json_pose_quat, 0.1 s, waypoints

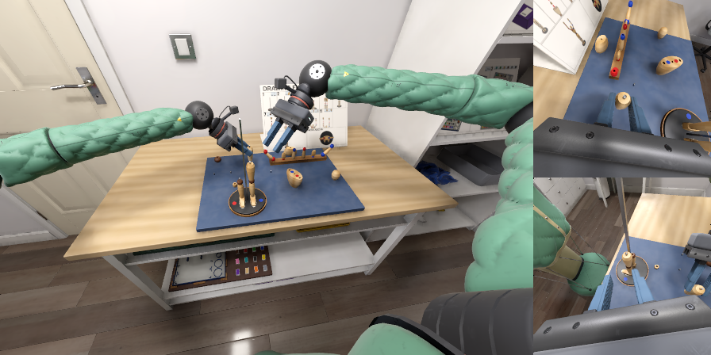R 576 -176 218, -26 66 -71, 93 38 1, 34. L 741 -137 108, -9 -71 -70, -99 13 -1, 24. Camera 144 -28 486, 73 -22 -65, -29 -96 0
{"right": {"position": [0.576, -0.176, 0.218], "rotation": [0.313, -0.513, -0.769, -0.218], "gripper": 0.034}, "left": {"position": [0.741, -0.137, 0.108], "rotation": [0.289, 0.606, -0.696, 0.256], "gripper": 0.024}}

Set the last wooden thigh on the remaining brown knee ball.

{"right": {"position": [0.576, -0.176, 0.219], "rotation": [0.318, -0.515, -0.767, -0.213]}, "left": {"position": [0.636, -0.074, 0.173], "rotation": [0.289, 0.608, -0.695, 0.251], "gripper": 0.000}}
